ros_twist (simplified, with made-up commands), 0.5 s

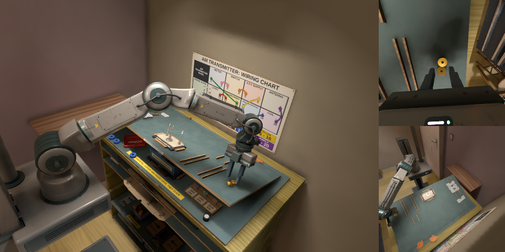R 572 -367 995, -30 -7 -95, 7 -100 6, 34. Base. Camera -74 -739 1700, 59 58 -56, 73 -68 7

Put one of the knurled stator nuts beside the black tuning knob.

twist: {linear: {x: -0.029, y: -0.002, z: -0.027}, angular: {x: -0.02, y: 0.00, z: 0.02}}
gripper: {position: 0.034}
cmd_vel: {linear: {x: 0.000, y: 0.000}, angular: {z: 0.000}}
